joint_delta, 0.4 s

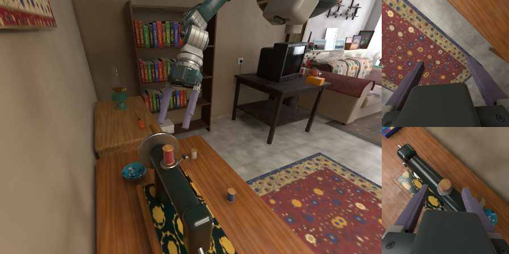R joints 29 39 -42 83 26 -55 39, 472 -270 363, 59 -6 -81, -9 -100 0, 62. L joints 58 45 -56 74 66 -93 21, 397 295 432, 0 0 -100, 0 -100 0, 80. Torso joints 875. Camera 849 -85 577, -82 -30 -48, -34 94 0

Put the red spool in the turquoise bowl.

R505509503522508480502500 L511504501509506486505500 T464
